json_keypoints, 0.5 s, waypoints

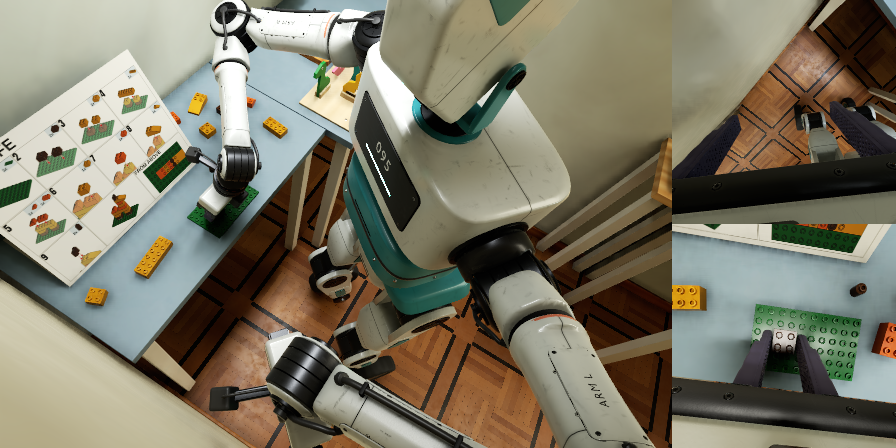R 386 -217 27, 20 -23 -95, -77 -64 -1, 36. L 355 261 235, 0 0 -100, 0 -100 0, 128. Base. Camera 411 307 927, -29 -40 -87, -93 33 16
{"right": {"points": [361.7, -189.7, 141.1, 407.2, -198.9, 26.9, 364.2, -234.8, 26.4]}, "left": {"points": [355.0, 261.1, 354.5, 355.2, 187.1, 234.5, 354.9, 335.1, 234.5]}, "base": [0.0, 0.0, 0.000]}

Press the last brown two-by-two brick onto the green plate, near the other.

{"right": {"points": [359.8, -194.9, 153.8, 409.1, -200.9, 39.8, 358.8, -242.8, 39.1]}, "left": {"points": [354.9, 260.9, 354.7, 355.1, 186.9, 234.7, 354.8, 334.9, 234.7]}, "base": [-0.2, 0.0, 0.000]}
